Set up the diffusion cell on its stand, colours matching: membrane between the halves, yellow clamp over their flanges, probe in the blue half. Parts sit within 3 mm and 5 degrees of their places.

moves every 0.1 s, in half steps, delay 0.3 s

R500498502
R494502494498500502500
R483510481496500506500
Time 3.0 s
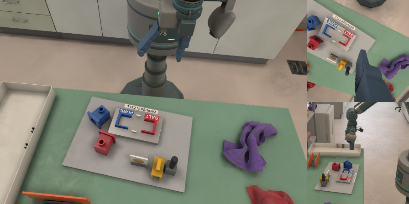C556 R524610364499600500600501506090e523495445

R476516470491496511500
R470520464487492517460
R473522466480486522460
R471522469477482526460
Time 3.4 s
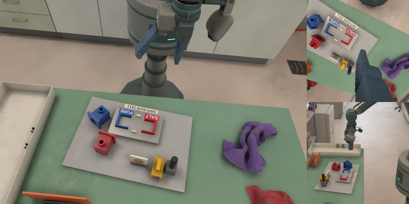C556 R521612361497600499600503507090e523495443

R473524467476478525471
R473526464475476521500
R471530461474474518500
R471530460474472514500
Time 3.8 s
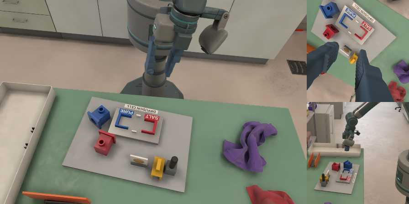C556 R516617353483597485597520516032e524497441

R471534460475470507500
R472538459477468502500
R471542459477466496500
R474546460480466491500
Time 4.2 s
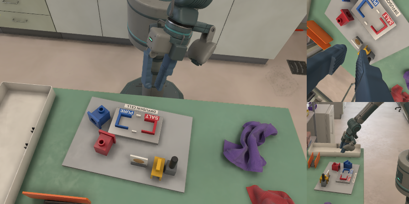C556 R510624345477591465590534529022e524498438

R478538464484470487500
R482528472490478488500
R487522482494482489500
R491520484496482490500
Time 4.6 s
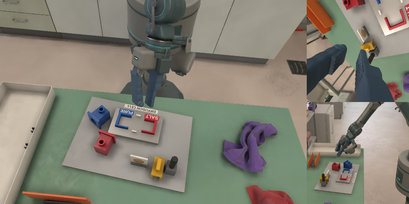C556 R504634336493585447582535546022e516504429

R489526478495478486500
R485536473497474481500
R482542471498468478500
R484542472500466480500
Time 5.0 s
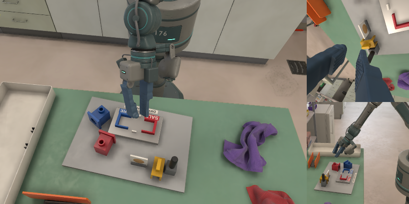C556 R502639331508583445578530555022e509509424

R486542476502466482500
R489540479505464485500
R491540480506464487500
R490540481509464491500
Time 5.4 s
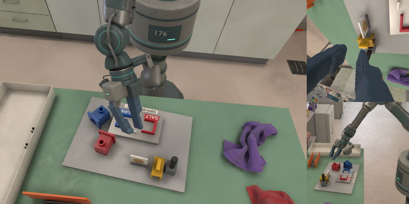C556 R499648326529581449568520570022e500518417

R491540482509464496500
R493538483511462500500
R496536489512466504500
R497534491513470506500
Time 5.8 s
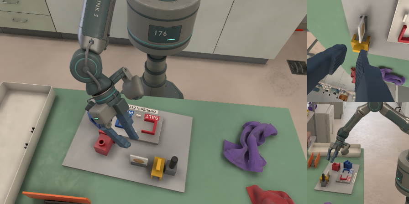C556 R496658321549580466546509588022e490538406

R500526494510476505500
R503518495508482506500
R502508500
hold
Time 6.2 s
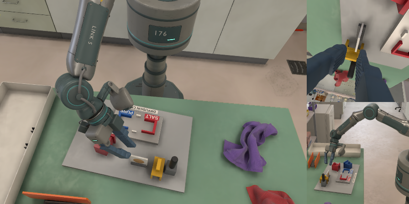C556 R495665318552584485525501597022e488552399

hold
hold
hold
hold
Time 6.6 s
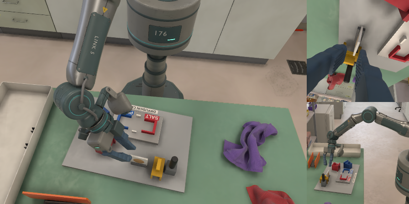C556 R495666318551585489522500598022e489555398

R503496503
R505494505
hold
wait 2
R508512500500498500500
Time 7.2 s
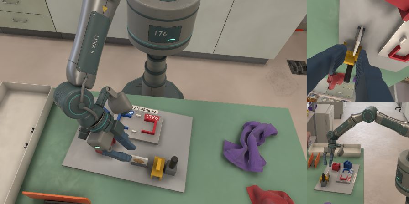C556 R495666318551585488522500598022e489554399

R518526500
R526538499502500500500
R528540498502500500500
R526542497
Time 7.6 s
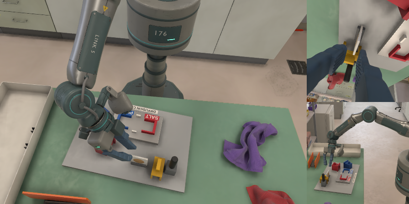C556 R495667318551585489522500598022e489555398

R523540495
R521532495
R518522496
R510508498
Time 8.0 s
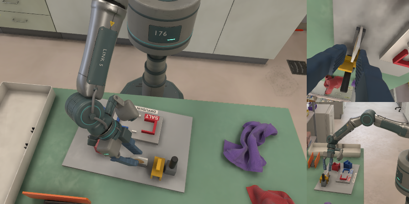C556 R501676317552585490521499598022e491561395

hold
hold
R500496502500500500484
hold
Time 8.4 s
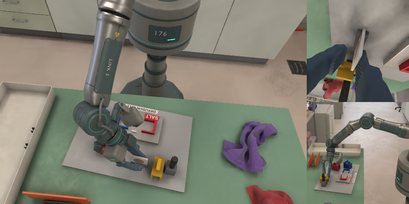C556 R504681316552585490521499598022e493566394

R502498502
hold
R503498503500500500497
hold
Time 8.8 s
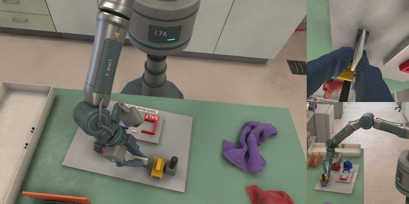C556 R504681316552585490521499598005e493566394

hold
R503478503
R501460506498502500500
R499454515498514500500
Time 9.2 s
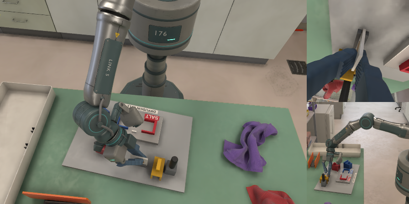C556 R504681316552585490521499598004e493566394

R499462523500526500500
R498470527502534500500
R498476528503538501500
R496482529501540502500
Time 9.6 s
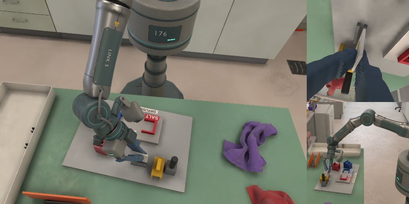C556 R503674318550585485530499595004e493555397

R496484529500538500500
R496486530500538500500
R497488528500538500500
R497488530500538500500
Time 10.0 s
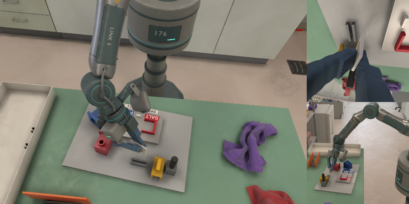C556 R503671323545585474552499585004e494545400

R495490531500538500500
R496490533501540501500
R495492533502540501500
R496492532500538500500
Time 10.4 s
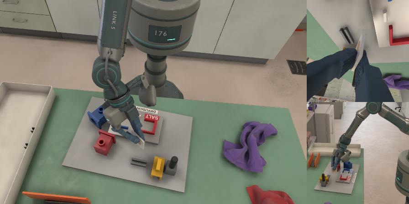C556 R501668329535585461575499566004e496534406

R496494533500538500500
R493494533500540500500
R496496533500540500500
R496496533500538500500
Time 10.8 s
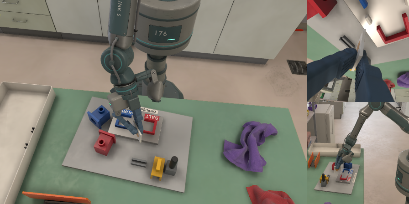C556 R500667334524585454589499545004e498529409

R495500532500538500500
R493502533500540500500
R493504533500540500500
R496506530500536500500
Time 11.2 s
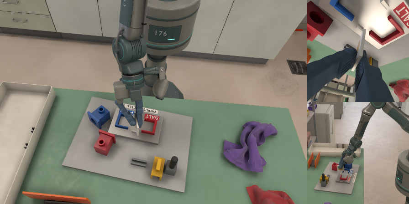C556 R499667341509585449599499516004e503524411

R496508524500532502500
R497510518500526502500
R497508512500520500500
R499504506
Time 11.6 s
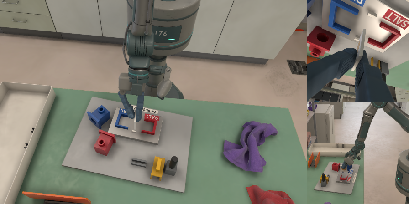C556 R497668346497585448600499493004e506523411

R498498502500504500500
R500496502
hold
R502500502
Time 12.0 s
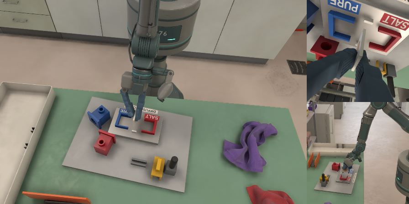C556 R497670348491585449598500482004e508524410

R502508502498500500500
R503516504498502500500
R503518504
R502516502
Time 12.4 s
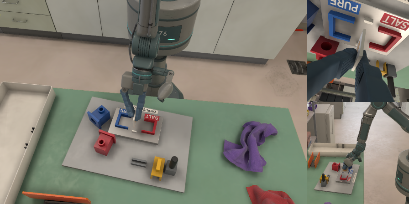C556 R497671348491585449598500481004e508524409

R500516502
R500516502
R500510502
hold
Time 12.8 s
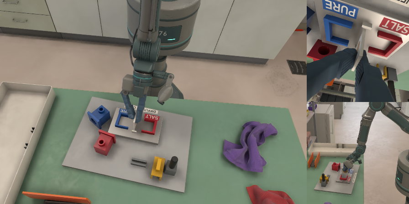C556 R497674348490585448598500481004e508527408

hold
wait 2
R500498502
hold
hold
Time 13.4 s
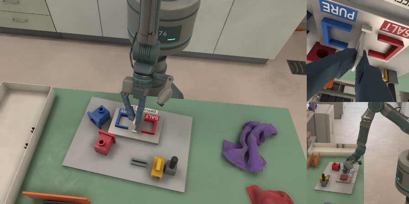C556 R497676348490585448598500481004e508529406

R500500502498500500516
hold
R502500502
hold
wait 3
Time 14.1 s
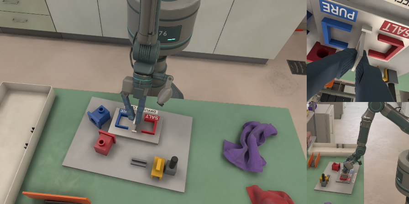C556 R497676348490585448598500481004e508529406

hold
hold
hold
R506482509
R510466518500498500500
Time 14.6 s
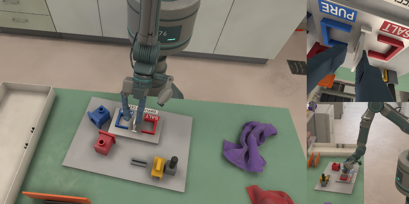C556 R497677348490585448598500481022e508529406

R510446529
R501438526498500500537
R472446493498506502500
R444466454498512502500
R430490429500516502500
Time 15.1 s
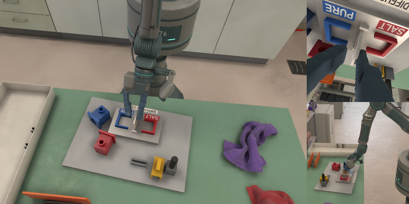C556 R499669352490585448598500481022e509521412

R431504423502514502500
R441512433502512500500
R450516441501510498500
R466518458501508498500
